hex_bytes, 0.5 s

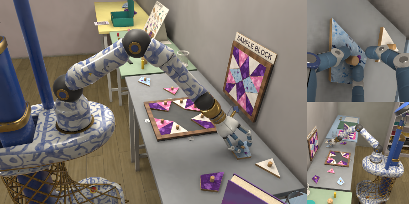R 372 652 696, 69 69 -22, 7 -36 -93, 27, tips 0 -21 147, 18 11 147, -19 11 147. Base. Camera 685, 1 55 84, 100 -2 0

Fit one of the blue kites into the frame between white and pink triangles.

7FC801807800800800E3D8008458007CA7DE8078457D8801800800800
